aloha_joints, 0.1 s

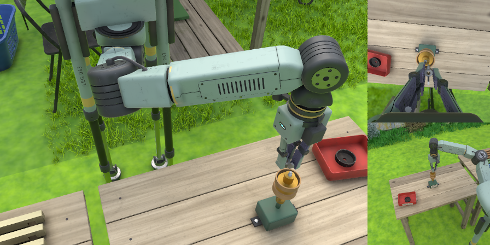R joints 14 115 -80 79 -66 104 -118, 693 271 228, -1 0 -100, 15 -99 0, 16. Torso joints 620. Base. Camera 1067 -59 808, -66 19 -72, 27 96 0
[0.245, 2.007, -1.395, 1.383, -1.152, 1.809, -2.062, 0.13, 0.620, 0.000, 0.000, 0.000]

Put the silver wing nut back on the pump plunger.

[0.211, 1.996, -1.421, 1.348, -1.182, 1.795, -2.071, 0.07, 0.620, 0.000, 0.000, 0.000]
